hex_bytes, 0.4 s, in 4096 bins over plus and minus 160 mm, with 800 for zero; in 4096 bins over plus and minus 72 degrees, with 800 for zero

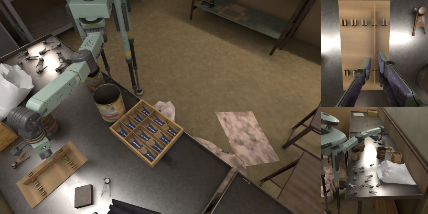R -478 757 274, -14 98 -15, -74 0 68, 15. Base. Camera 840, -1 82 57, 100 1 0

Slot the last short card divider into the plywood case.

7DC80A87E800800800DFF800800800
